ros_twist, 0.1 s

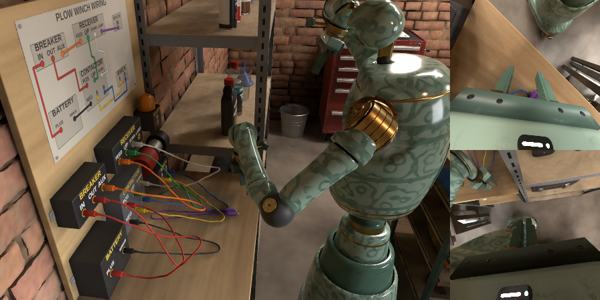R 264 -105 418, 32 12 -94, 35 -94 0, 6. L 411 157 59, -5 -8 -100, -70 71 -2, 46. Base. Camera 64 1118 794, 35 -79 -50, -92 -40 0

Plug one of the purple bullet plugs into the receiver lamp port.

right_twist: {linear: {x: 0.000, y: 0.000, z: 0.000}, angular: {x: 0.00, y: 0.00, z: 0.00}}
right_gripper: {position: 0.008}
left_twist: {linear: {x: -0.030, y: 0.126, z: -0.036}, angular: {x: 0.18, y: -0.23, z: -0.65}}
left_gripper: {position: 0.046}
cmd_vel: {linear: {x: 0.000, y: 0.000}, angular: {z: 0.00}}
